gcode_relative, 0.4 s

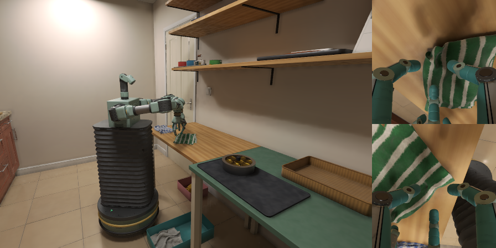R 458 13 82, -1 0 -100, -97 -24 1, 51, tips 0 -33 147, 29 17 146, -29 17 146. L 464 169 82, 0 0 -100, 88 48 0, 50, tips 0 33 147, 28 -17 147, -29 -17 147. Base. Camera 632 -1552 546, -6 97 -24, 100 7 1

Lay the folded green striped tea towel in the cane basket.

T1 G91 G1 X-3.7 Y-1.5 Z-10.2 A-0.1 B0.0 C-6.5 S50.5
T2 G91 G1 X-0.8 Y-2.6 Z-9.6 A0.0 B0.1 C-13.6 S50.2
